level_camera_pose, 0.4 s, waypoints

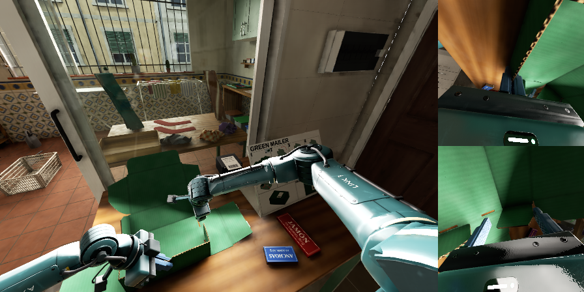R -88 512 423, -18 87 46, -35 -49 80, 91. L -151 523 228, 49 85 19, -39 2 92, 3. Base. Camera 583, 0 49 87, 100 0 0
R478628356482587546465451580091 L462631307549585519461502592003 B500500500

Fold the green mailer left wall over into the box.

R482622344501600502459499591090 L462633307549585519462501593000 B499500500
